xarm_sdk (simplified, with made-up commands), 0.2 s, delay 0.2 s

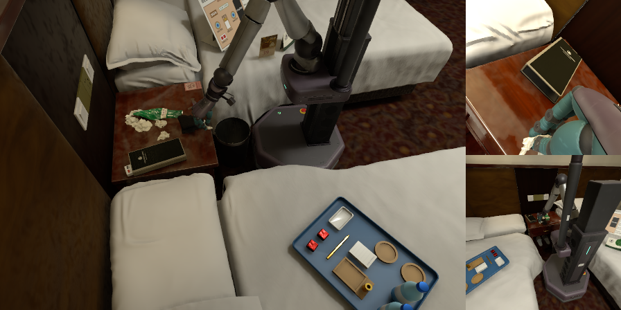R 528 215 621, 0 0 -100, 89 46 0, 0, tips 15 39 126, 25 48 125, 8 49 126, -10 43 56, -22 42 51. Base. Camera 476 1063 1546, -5 -59 -80, -100 9 -1
arm.set_servo_cartesian([528.0, 214.8, 620.9, 179.7, -0.1, 117.4])
arm.set_gripper_position(0)
arm.move_thumb(15.3, 38.6, 125.6)
arm.move_index(24.6, 48.1, 125.0)
arm.move_middle(8.4, 49.3, 126.4)
arm.move_ring(-10.4, 42.7, 55.8)
arm.move_little(-22.0, 41.9, 51.1)
base.move(0.0, 0.0, 0.0)

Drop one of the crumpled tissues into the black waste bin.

arm.set_servo_cartesian([482.8, 112.9, 592.7, 180.2, -0.2, 112.4])
arm.move_thumb(16.9, 60.4, 117.7)
arm.move_index(20.8, 38.8, 121.3)
arm.move_middle(5.6, 38.9, 120.7)
arm.move_ring(-10.7, 43.5, 55.5)
arm.move_little(-21.4, 41.1, 51.3)
